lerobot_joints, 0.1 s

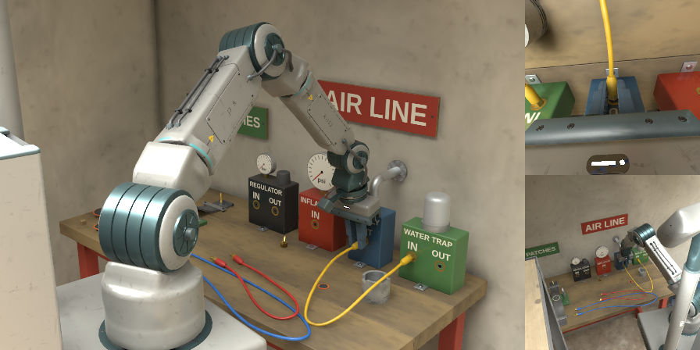R joints -28 53 -19 88 27 30 -13, 666 162 67, 23 4 -97, -15 99 0, 13. Torso joints 587. Camera -329 -739 660, 59 74 -31, 78 -62 0
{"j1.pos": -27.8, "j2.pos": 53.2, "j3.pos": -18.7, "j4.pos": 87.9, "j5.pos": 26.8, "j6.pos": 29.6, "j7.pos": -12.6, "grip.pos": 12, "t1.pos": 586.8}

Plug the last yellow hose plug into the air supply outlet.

{"j1.pos": -27.2, "j2.pos": 54.9, "j3.pos": -18.7, "j4.pos": 84.3, "j5.pos": 27.0, "j6.pos": 29.6, "j7.pos": -12.1, "grip.pos": 0, "t1.pos": 586.4}
